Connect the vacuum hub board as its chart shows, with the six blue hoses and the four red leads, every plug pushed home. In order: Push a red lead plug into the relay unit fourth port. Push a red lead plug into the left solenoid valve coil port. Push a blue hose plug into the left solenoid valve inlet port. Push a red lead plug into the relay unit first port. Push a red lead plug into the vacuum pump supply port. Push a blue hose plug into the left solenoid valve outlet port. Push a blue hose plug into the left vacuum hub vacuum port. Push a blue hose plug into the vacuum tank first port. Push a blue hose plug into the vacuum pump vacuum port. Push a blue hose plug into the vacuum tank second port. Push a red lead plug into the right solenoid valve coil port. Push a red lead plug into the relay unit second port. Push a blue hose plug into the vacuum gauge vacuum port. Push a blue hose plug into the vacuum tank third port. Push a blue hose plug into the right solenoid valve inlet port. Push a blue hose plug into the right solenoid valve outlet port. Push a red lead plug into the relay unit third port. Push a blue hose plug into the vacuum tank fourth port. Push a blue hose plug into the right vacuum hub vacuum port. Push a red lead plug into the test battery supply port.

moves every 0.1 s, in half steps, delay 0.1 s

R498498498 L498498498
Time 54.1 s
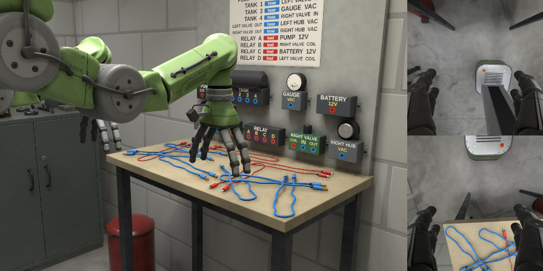C512 R514562466500600500433500574126t518426647i518574647m482574647r482426647e466514407 L429562516500600500567500426126t518574647i518426647m482426647r482574647e382521459

hold
hold
R500500498 L500500498
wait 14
R500498500502498498500 L502500500500502500500t500499500i500501500m500501500r500499500
R511500509511492489500t500506500i500494500m500494500r500506500 L519506506500518500500t500494500i500506500m500506500r500494500
R527504519521484479500t500512500i500489500m500489500r500511500 L542514515500536500500t500488500i500512500m500512500r500488500e526500527
R545506522534476467500t500511500i500489500m500489500r500511500 L565520522500556500500t500489500i500511500m500511500r500489500
R561506516543468462500t500509499i500490499m500490499r500510499 L578522522500570498500t500491500i500511500m500511500r500489500
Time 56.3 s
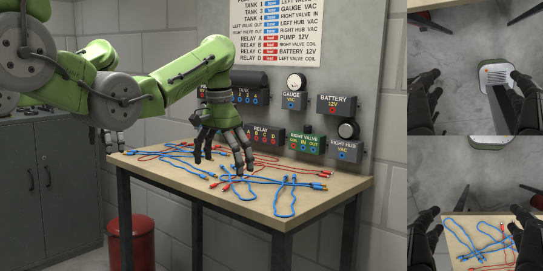C512 R518562469509599510427500568114t518435647i518565647m482565647r482435647e464517405 L435564518499600500554500416113t518565647i518435647m482435647r482565647e384521462

R566500483548462463500t500506500i500489500m500489500r500511500 L579520516502578498500t500494500i500511500m500511500r500489500
R565492445542462470500t500505500i500489500m500489500r500511500 L573518506502580498500t500495500i500511500m500511500r500489500
R548484407528470482500t500505500i500488500m500488500r500512500 L564514498502580498500t500495500i500511500m500511500r500489500
R531480387511478492500t500507500i500489497m500489497r500511497 L555510489500580498500t500493500i500511497m500511497r500489497
R518480381500484498500t500508500i500489493m500489493r500511493 L544506480500578498500t500492499i500511492m500511492r500489492
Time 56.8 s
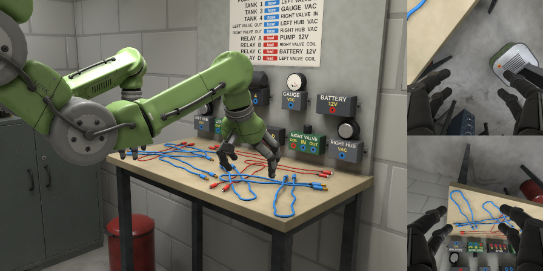C512 R533561459522586546410499544086t518446647i518548647m482548647r482452647e457527391 L454569522500600500487500401086t518554647i518452647m482452647r482548647e396523471

R514480379494486501500t500508500i500487486m500487486r500513486 L537504477500576498500t500492500i500512487m500512487r500488487
R514482379492488503500t500509497i500488487m500488487r500512487 L527502478500564500500t500491496i500512487m500512487r500488487
R514482379491488505500t500509493i500489491m500489491r500511491 L518500482500546500500t500491493i500511492m500511492r500489492
R514482377491488505500t500509490i500490497m500490497r500510497 L509498489500526498500t500491490i500510496m500510496r500490496
R514480379490486503500t500511487i500490499m500490499r500510499 Lt500489488i500510499m500510499r500491499
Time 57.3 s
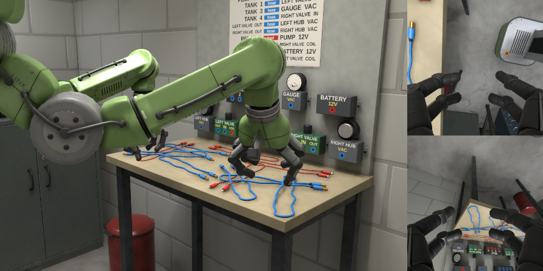C512 R538556428515588545405500532052t518460642i518528631m482528631r482472631e456524385 L462570517500600500437500422052t518539641i518471631m482471631r482529631e401524472

R512482379490486503500t500511491i500488500m500488500r500512500 Lt500489491i500512499m500512499r500488499
R511482386492488503500t500508495i500495500m500495500r500505500 Lt500492495i500505500m500505500r500495500
R510484406492492503500t500506499i500495500m500495500r500505500 Lt500494499i500505500m500505500r500495500
R507488430494494503500t500505500i500497500m500497500r500503500 Lt500495500i500503500m500503500r500496500
R503492461494496501500t500506500 Lt500493500i500503500m500503500r500497500
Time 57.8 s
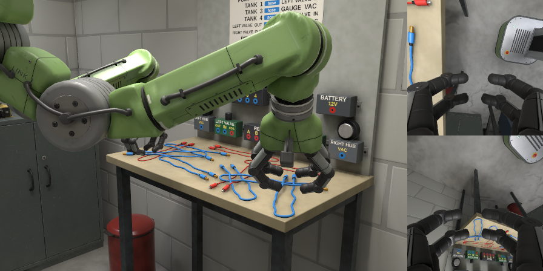C512 R542552400509591541403500522027t518475631i518517631m482517631r482483631e462519381 L462570516500600500435500424027t518525631i518483631m482483631r482518631e401524472

R500496486t500507500 Lt500493500r500498500
R498498498498500500500t500506500 Lt500494500
Rt500506500 Lt500495500
R498498500t500504498i500493497m500493497r500507497 Lt500496498i500507497m500507497r500493497
Rt500502500i500500499m500499500r500500499 L498498498t500498500i500501500m500501500r500499500
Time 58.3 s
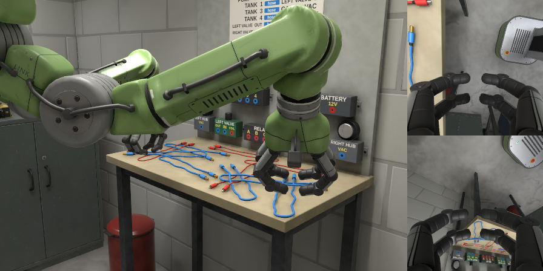C512 R543552397509591540402500521015t518484631i518515631m482515631r482485631e464517380 L462570517500600500436500423015t518516631i518485631m482485631r482515631e401524472

Ri500501500m500501500r500499500 Li500499500m500499500r500501500
R496498501 Li500497501m500497501r500503501
hold
hold
Rt500500499
hold
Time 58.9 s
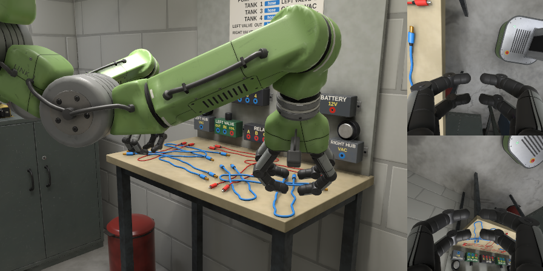C512 R543552397509591540402500521013t518485631i518514630m482514630r482486630e464517380 L462570516500600500436500423013t518515631i518486630m482486630r482514630e401524472

R498498498 B502501500
B507502500
B514505501
B522508501
B530511502
B537513502
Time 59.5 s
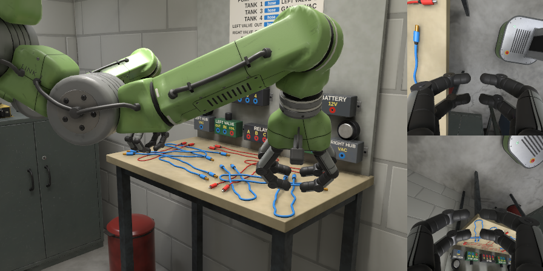C512 R545551401509591540402500521013t518485630i518514630m482515630r482486630e467517385 L464569520501600500436500423013t518515631i518486630m482485630r482514630e404524477

B542515503
B547517503
B552519503
B556520503
B558521503
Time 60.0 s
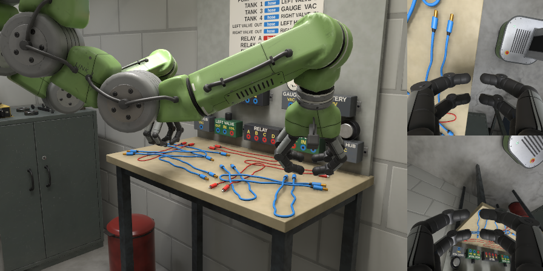C512 R556552424508591540402500520013t518485630i518514630m482515630r482486630e478517407 L474570543500600500437500423013t518515631i518486630m482485630r482514630e414524498

B559521503
B560522503
B560521504
B559521504
B556520503
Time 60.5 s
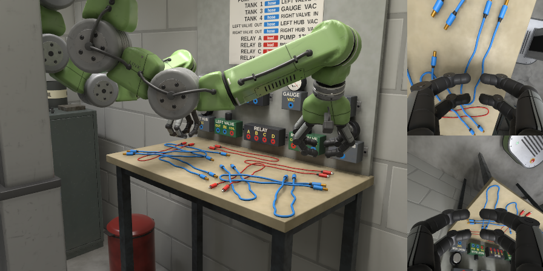C512 R571552455508591540402500519013t518485630i518514630m482515630r482486630e493517437 L488570573500600500437500422013t518515631i518485630m482485630r482514630e428524527

B552519503
B547517503
B542515503
B536513502
B529510501
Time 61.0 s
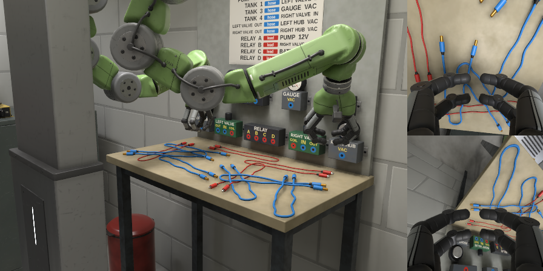C512 R584552482507591540402500518013t518485630i518514630m482515630r482486630e505517462 L499570599500600499438500421013t518515631i518485630m482485630r482514630e439524552

B522508501
B515505501
hold
hold
hold
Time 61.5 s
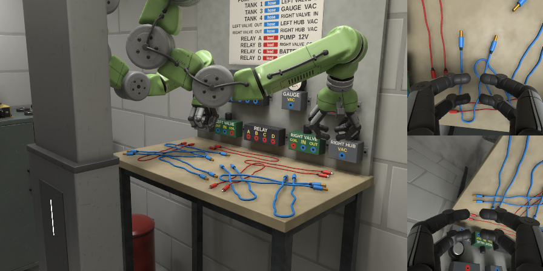C512 R589552493507591540402500517013t518485630i518514630m482515630r482486630e510517473 L503570609500600499439500421013t518515631i518485630m482485630r482514630e444524561

hold
hold
hold
hold
hold
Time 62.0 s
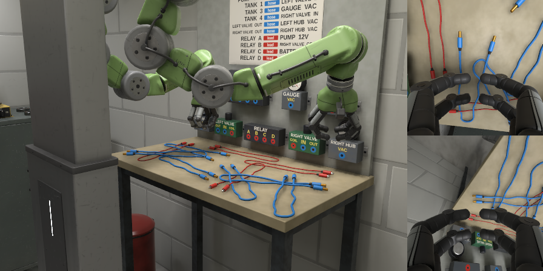C512 R588551492507591540402500518013t518485630i518514630m482515630r482486630e510517472 L503570608500600500439500421013t518515631i518485630m482485630r482514630e444524562

hold
hold
L514514516502500498500
L537536537504500497500
L558556559507500495500
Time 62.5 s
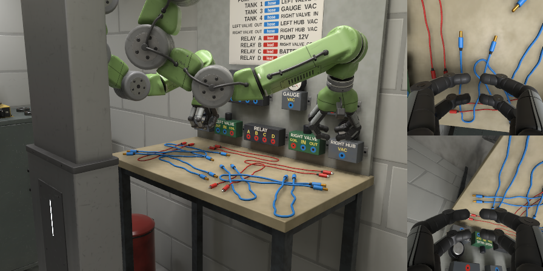C512 R588551492507591540402500517013t518485630i518514630m482515630r482486630e510517472 L504571609501600500439500421013t518515631i518485630m482485630r482514630e445525562

L565564568509502493500
L556560557
L537546539505500495500
L517526518
hold
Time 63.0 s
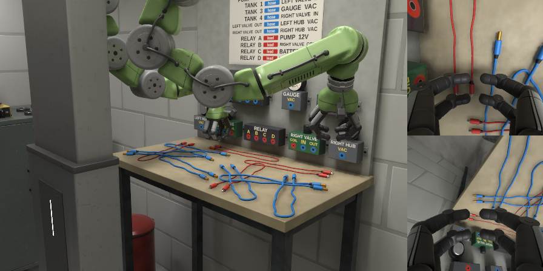C512 R589552492507591540402500517013t518485630i518514630m482515630r482486630e510517472 L518586624503600504438505422013t518515631i518485630m482485630r482514630e456524572

hold
hold
L502524502t500501499i500499500m500499500r500501500
L502548502
L500552500
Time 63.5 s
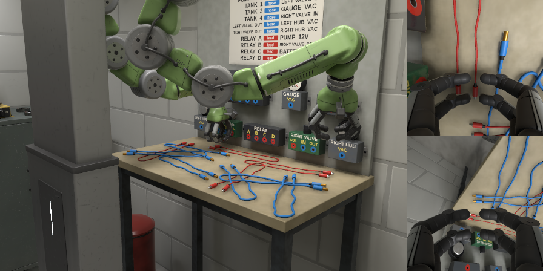C512 R588551492507591540402500517013t518485630i518514630m482515630r482486630e510517472 L519588624504600505439507421013t518515631i518485630m482485630r482515630e456524572

L498538500502500498500
L498522498
hold
L496502499r500501501
Lt500501501m500499501
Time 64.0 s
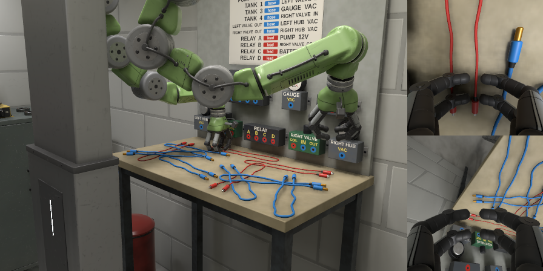C512 R588551492507591540402500517013t518485630i518514630m482515630r482486630e510517472 L519597624505600506439508422014t518515630i518485630m482485630r482515630e456525572

hold
Lt500501502r500502502
hold
hold
L496504501t500497501i500503501m500504500r500497501
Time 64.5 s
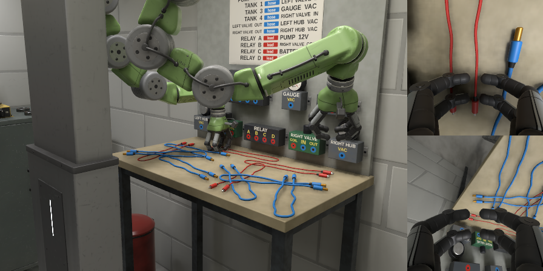C512 R588552492507591540402500517013t518485630i518514630m482515630r482486630e510517472 L519597625505600506438508422015t518515630i518485630m482484631r482515630e456525572

L496506501t500495500i500505500m500505499r500496500
Lm500505500r500495500
Lt500497501i500505500m500505500r500496501
Lt500497501i500505500m500505500r500496501
Li500505500m500502500r500499501
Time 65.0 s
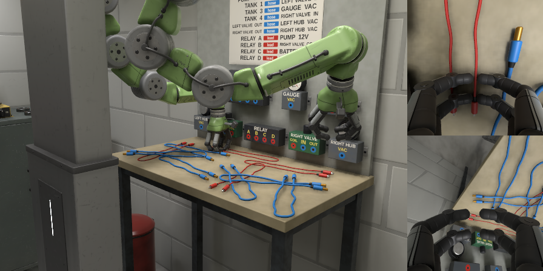C512 R588551492507591540402500517013t518485630i518514630m482515630r482486630e510517472 L519597624505600506438508422006t518511630i518489630m482489631r482511630e457525572

Lt500497501i500505500m500499500r500501501
Lt500496500i500505499
Li500506499
Lt500498498i500506496m500506497r500495498
Lt500491493i500516489m500516490r500486491
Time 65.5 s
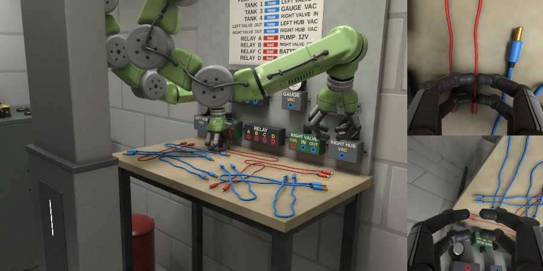C512 R588552492507591540402500517013t518485630i518514630m482515630r482486630e510517472 L519597625505600506438508422000t518508631i518493632m482489631r482510630e457525572

Lt500486489i500523482m500523484r500478485
Lt500484488i500525480m500523482r500478483
Lt500484489m500522484r500478485
L496502499r500479485
L496480499
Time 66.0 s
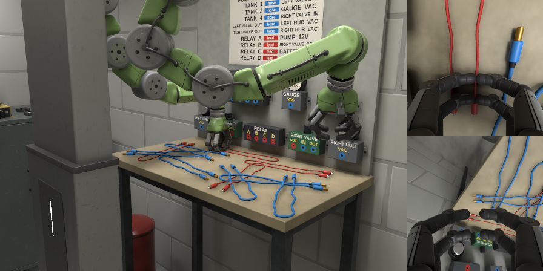C512 R588552492507591540402500517013t518485630i518514630m482515630r482486630e510517472 L519597625505600506438508422000t518508630i518493631m482492629r482507629e457525572

L496454499500502500500
L508430483502522500500t500486490i500523483m500520486r500480487
L517426459504546501500t500484489i500525481m500523484r500478485
L532440437506566499500i500525480
L540460424506576497500t500484488m500523483r500478484
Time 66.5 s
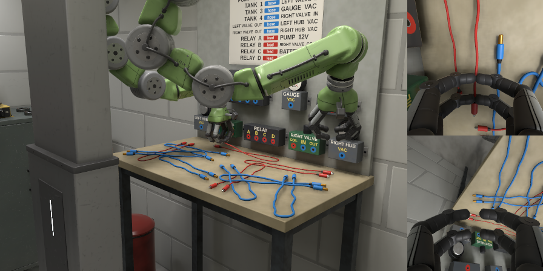C512 R588552492507591540402500517013t518485630i518514630m482515630r482486630e510517472 L521585621506600507427509432000t518507630i518493631m482492630r482507629e456525570

L545480415506580497500
L551488413505580495500
L551496413505582495500
L551500415505582493500
L550502417503582492500
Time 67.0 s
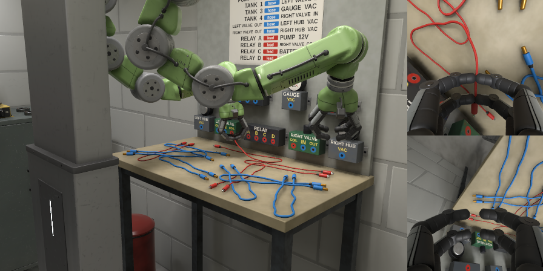C512 R589552492507591540402500517013t518485630i518514630m482515630r482486630e510517472 L534580600514599506401514496000t518507630i518493631m482492630r482507629e457526562

L548504423503580490500
L546506437501580492500
L546512454499576492500
L549514486499556494500
L548516514499530496500
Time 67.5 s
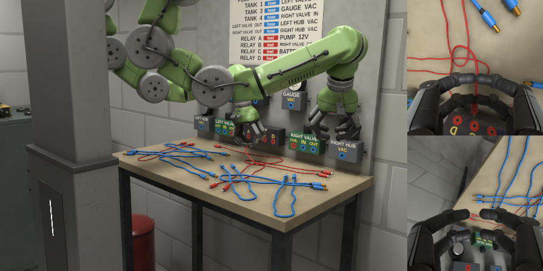C512 R588551492507591540402500517013t518485630i518514630m482515630r482486630e510517472 L548581582521598496424519562000t518507630i518493631m482492630r482507629e462525559

L533508522500512498500
L512502513
Lt500485489i500525481m500522484r500479485
Lt500488492i500520486m500517489r500484490
Lt500492495i500514491m500512493r500489494
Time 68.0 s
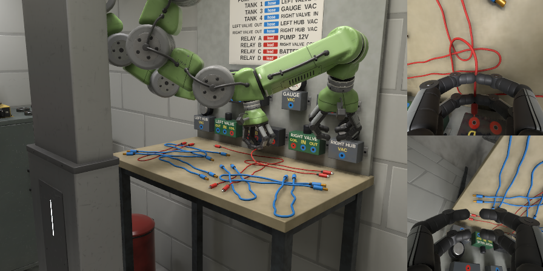C512 R589552492507591540402500517013t518485630i518514630m482515630r482486630e510517472 L555584585521597492434520572000t518507630i518493631m482492630r482507629e469522562

Lm500511493
Li500514491r500489494
hold
L496498501
hold
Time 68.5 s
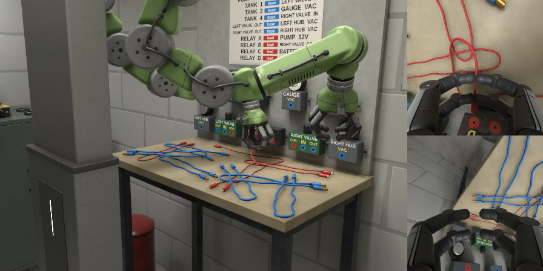C512 R589552492507591540402500517013t518485630i518514630m482515630r482486630e510517472 L555584585522597492434520572000t518508631i518494632m482492631r482508630e469522562

hold
hold
hold
L505496505
L510492511
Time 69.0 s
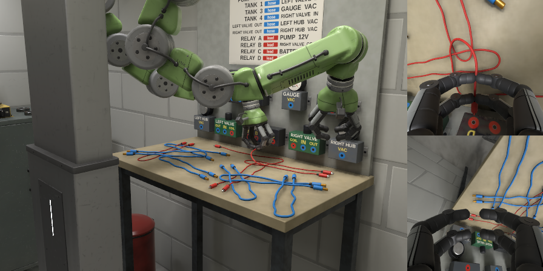C512 R588552492507591540402500517013t518485630i518514630m482515630r482486630e510517472 L555584585522597492434520572000t518508631i518494632m482492631r482508630e469522562

L512492515
L512498513
L510498511
L509496509
L507496507501500496500
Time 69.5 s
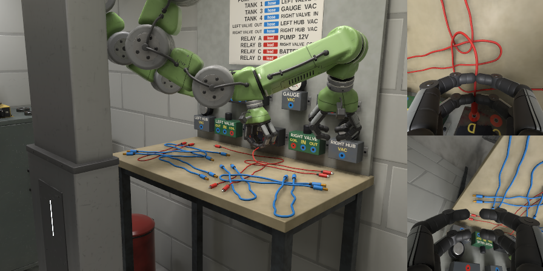C512 R589552492507591540402500517013t518485630i518514630m482515630r482486630e510517472 L558583588521597492434520572000t518508631i518494632m482492631r482508630e473519564

L505496505505500493500
Lt500490494i500516489m500514491r500487492
L502494502t500488492i500518487m500517489r500484490
Lt500487491i500521485m500519487r500482488
Lt500485490i500523483m500521485r500480486
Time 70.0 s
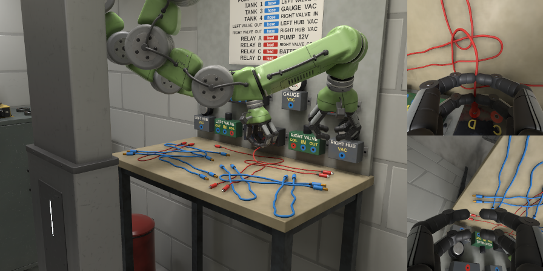C512 R588551492507591540402500517013t518485630i518514630m482515630r482486630e510517472 L559583589524597494434520572000t518508631i518493632m482492631r482508630e472519564

Lt500484488i500525480m500523483r500478483
Lt500483487i500526479m500523482r500477482
hold
L507490507501500496500m500523482
L514488512505500495500
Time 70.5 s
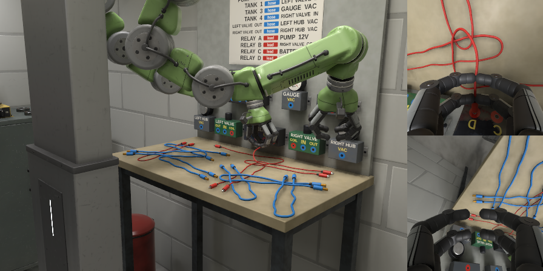C512 R588552492507591540402500517013t518485630i518514630m482515630r482486630e510517472 L559583589524597494434520572000t518507631i518494632m482493630r482508630e473519564

L518484516
L520484517501500496500
L525480521
L530478526
L523482521
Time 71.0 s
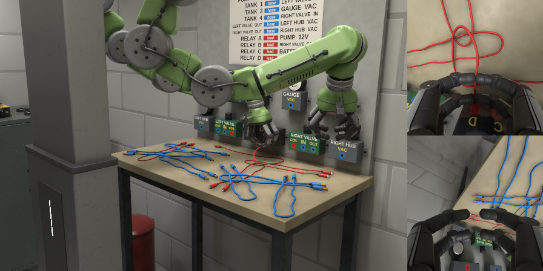C512 R588551491507591540402500517013t518485630i518514630m482515630r482486630e510517472 L560582590524597495434520573000t518507631i518493632m482493630r482508630e474518565

L516486514
L507492507
L500494502
L498496500
hold
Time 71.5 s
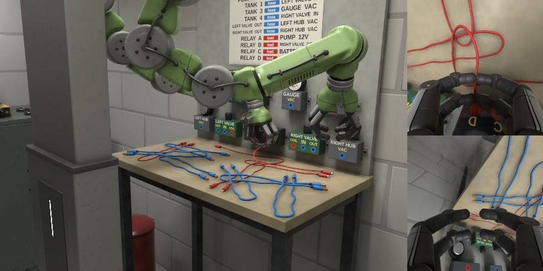C512 R589552492507591540402500517013t518485630i518514630m482515630r482486630e511517472 L560583590526597496434521572000t518507631i518493632m482493630r482508630e472519564

hold
hold
hold
L498492500t500489491i500519486m500517488r500483488
Lt500499497i500504495m500504496r500496496
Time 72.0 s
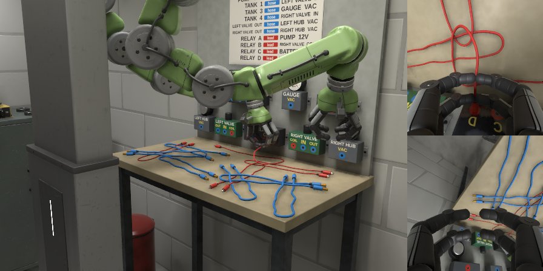C512 R589552492507591540402500517013t518485630i518514630m482515630r482486630e510517472 L560583590526596496434521572000t518507631i518493632m482493630r482508630e472519564

L496488499t500507500i500493499m500494500r500506500
L487470494t500507500i500491499m500492500r500507500e489510495
L472456488t500508501i500490501m500492501r500507500e477516491
L446460489502500502500t500503501i500495501m500496501r500503501e460526487
L424470502504498503500i500499500m500499500
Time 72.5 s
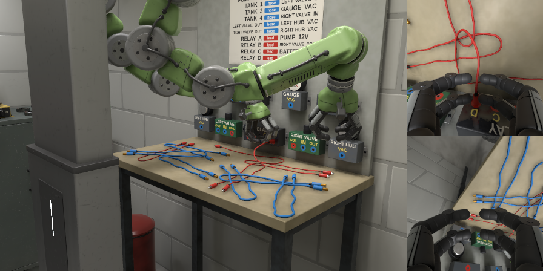C512 R589552492507591540402500517013t518485630i518514630m482515630r482486630e510517472 L558577589527596496434521573013t518515631i518486630m482486630r482514630e469522563

L418494537505498507500t500499500
L425512574507498509500
L430522594508498511500
L432522596509498509500
L432522594509498509500
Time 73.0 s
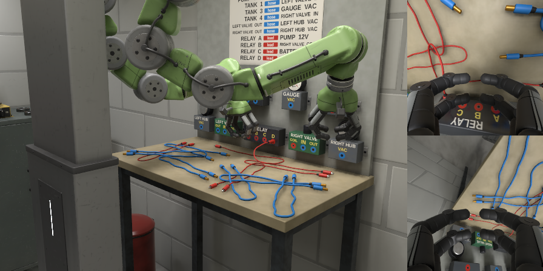C512 R588551492507591540402500517013t518485630i518514630m482515630r482486630e510517472 L539576600521598502432513572014t518515631i518485630m482485631r482515631e459526563

L431520592509498509500
L433520590509498509500
L437520585509498509500
L450526565507498507500
L467528543
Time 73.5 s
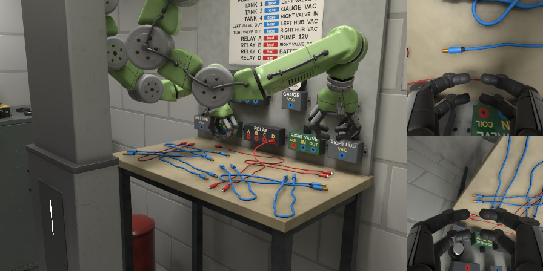C512 R588551492507591540402500517013t518485630i518514630m482515630r482486630e510517472 L522582623514599509431503572014t518515631i518485630m482485631r482515631e454527570

L484520518504500501500
L495506505
hold
hold
hold
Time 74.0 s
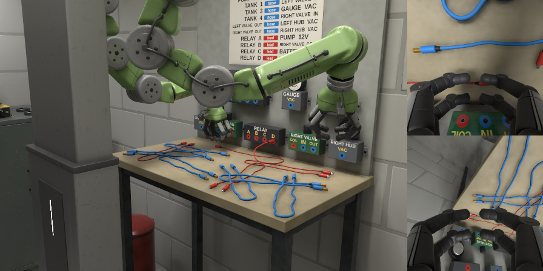C512 R588552492507591540402500517013t518485630i518514630m482515630r482486630e510517472 L518586629512599511431500572014t518515631i518485630m482485631r482515631e452528571

hold
L514516514
L528532527
L525540523
L512538513500500500500
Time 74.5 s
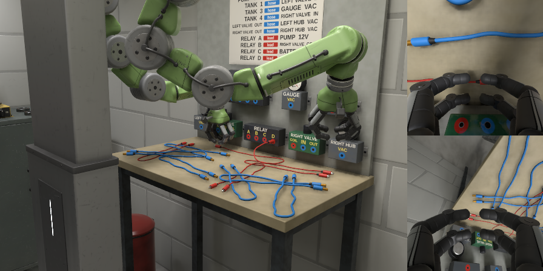C512 R588551492507591540402500517013t518485630i518514630m482515630r482486630e510517472 L521590632511599511430500572014t518515631i518485630m482485631r482515631e455526574

L503528504
L496514499500500500500
L489504491498500502500
L484502486495500507500
L479500481491500509500
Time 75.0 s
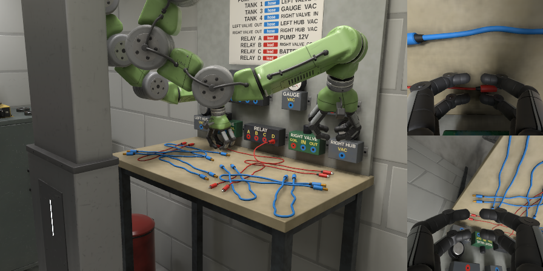C512 R588551492507591540402500517013t518485630i518514630m482515630r482486630e510517472 L521596632510599510431500572014t518515631i518485630m482485631r482515631e457526575

L473500477489500511500
L471502476489500511500
L475498477491500507500
L484490486495500505500
L494480497498496502500
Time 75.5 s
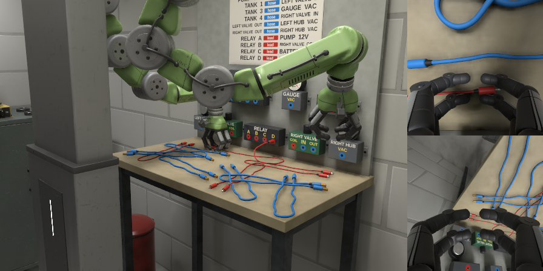C512 R589552492507591540402500517013t518485630i518514630m482515630r482486630e510517472 L515596626502600502431500572014t518515631i518485630m482485631r482515631e457526574

L500470500498482502500
L499468496496464503500
L499470494498446502500
L497476492498434500500
L497480492500430500500e500500498
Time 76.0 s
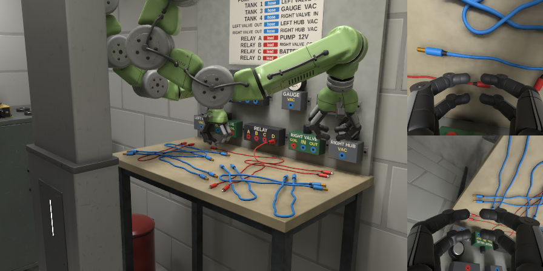C512 R589552492507591540402500517013t518485630i518514630m482515630r482486630e510517472 L515589626500600501413499549014t518515631i518485630m482485631r482515631e457524575

L495484493500428500500e500500498
L497492494500434500500e500498498
R498498500 L497494496500446500500e502496502
L498498498500468500500
hold
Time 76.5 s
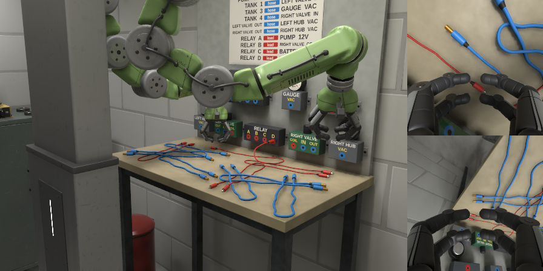C512 R588552492507591540402500517013t518485630i518514630m482515630r482486630e510517472 L515587624499600501400499495014t518515631i518485630m482485631r482515631e457524574

L498500500500498500500
hold
L498498500500496498500
L502498498499482494500
L506498497501464490500
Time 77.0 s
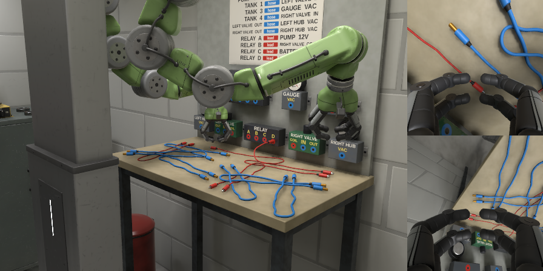C512 R589552492507591540402500517013t518485630i518514630m482515630r482486630e510517472 L515586624500600500400500491014t518515631i518485630m482485631r482515631e457524574

L510500499502444488500
L512500500504432485500
L514500500506428487500
L510500501505430491500
L508500503503440494500
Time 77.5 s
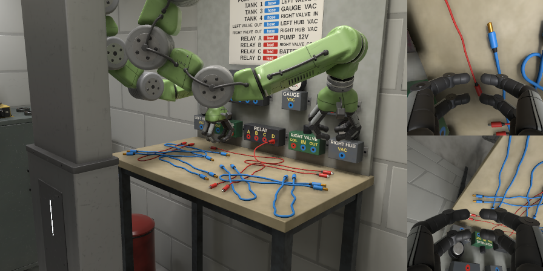C512 R588552492507591540402500517013t518485630i518514630m482515630r482486630e510517472 L519587625509599507420511441014t518515631i518485630m482485631r482515631e454526571

L504502501503454496500
L502500502502474498500
hold
L498498500500498500500
hold
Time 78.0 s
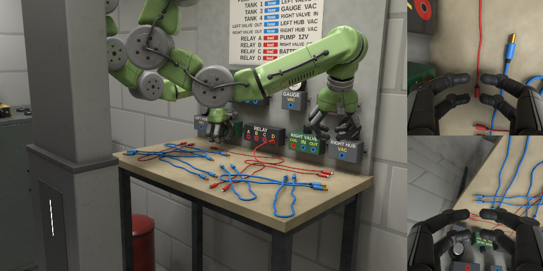C512 R589552492507591540402500517013t518485630i518514630m482515630r482486630e510517472 L520587625509599511440514422014t518515631i518485630m482485631r482515631e454525570

hold
L498522500t500501500i500499500m500499500r500501500
L498544500502500500500
L498550500
L498538500
